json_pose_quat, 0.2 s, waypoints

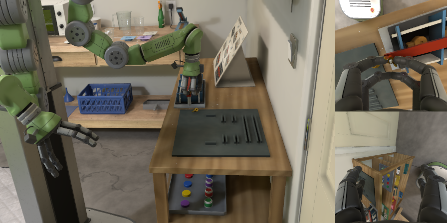R 335 -312 129, 56 22 -80, -73 -32 -60, 126, tips 18 -74 147, 18 74 147, -18 74 147, -18 -74 147. L 451 343 62, -1 0 -100, 1 100 0, 10, tips 19 11 130, 18 -15 130, -18 -5 129, -18 5 129. Base. Camera 937 -977 640, -38 82 -42, 92 39 -6
{"right": {"position": [0.335, -0.312, 0.129], "rotation": [0.257, -0.792, 0.522, -0.184], "gripper": 0.126, "thumb": [0.018, -0.074, 0.147], "index": [0.018, 0.074, 0.147], "middle": [-0.018, 0.074, 0.147], "ring": [-0.018, -0.074, 0.147]}, "left": {"position": [0.451, 0.343, 0.062], "rotation": [0.004, -0.006, -1.000, -0.001], "gripper": 0.010, "thumb": [0.019, 0.011, 0.130], "index": [0.018, -0.015, 0.130], "middle": [-0.018, -0.005, 0.129], "ring": [-0.018, 0.005, 0.129]}, "base": [0.000, 0.000, 0.000]}

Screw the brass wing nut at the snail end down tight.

{"right": {"rotation": [0.258, -0.792, 0.522, -0.183]}, "left": {"position": [0.449, 0.334, 0.063], "rotation": [0.004, -0.252, -0.968, -0.001], "gripper": 0.000, "thumb": [0.019, 0.001, 0.124], "index": [0.018, -0.002, 0.123], "middle": [-0.018, 0.008, 0.121], "ring": [-0.018, -0.008, 0.120]}}
